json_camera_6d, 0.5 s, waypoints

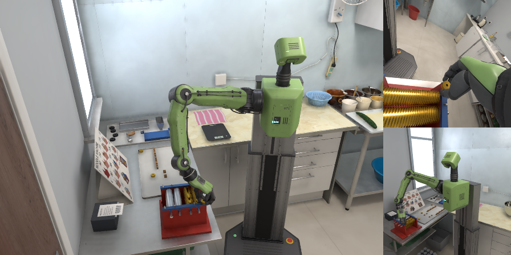R 53 329 1402, -3 88 48, 96 15 -23, 22, tips 17 29 124, 24 65 125, 7 67 125, -10 43 56. Base. Camera 1973, -3 -87 -49
{"arm": {"position": [0.053, 0.329, 1.402], "rotation": [0.273, -0.454, 0.849, 0.962, 0.153, -0.227], "gripper": 0.022, "thumb": [0.017, 0.029, 0.124], "index": [0.024, 0.065, 0.125], "middle": [0.007, 0.067, 0.125], "ring": [-0.010, 0.043, 0.056]}, "base": [0.000, 0.000, 0.000]}

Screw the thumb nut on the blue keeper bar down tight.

{"arm": {"position": [0.052, 0.329, 1.401], "rotation": [0.267, -0.454, 0.850, 0.963, 0.148, -0.223], "gripper": 0.034, "thumb": [0.016, 0.022, 0.124], "index": [0.024, 0.071, 0.125], "middle": [0.007, 0.071, 0.125], "ring": [-0.010, 0.041, 0.065]}, "base": [0.000, 0.000, 0.000]}
